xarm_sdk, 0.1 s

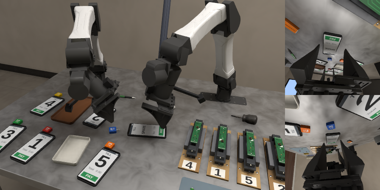R 409 -96 72, -25 58 -77, -92 -38 1, 46. L 367 87 65, 2 -30 -95, 99 13 -2, 75. Camera 1019 185 549, -83 -22 -51, -26 97 0
right.set_servo_cartesian([409.0, -95.5, 72.0, 179.6, 39.3, -67.9])
right.set_gripper_position(524)
left.set_servo_cartesian([367.5, 87.1, 64.9, -179.1, 17.7, 97.8])
left.set_gripper_position(850)

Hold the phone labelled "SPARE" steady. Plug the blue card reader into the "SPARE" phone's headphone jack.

right.set_servo_cartesian([410.5, -94.4, 66.3, 181.6, 40.0, -65.2])
left.set_servo_cartesian([367.5, 87.1, 65.0, -179.1, 17.8, 97.8])
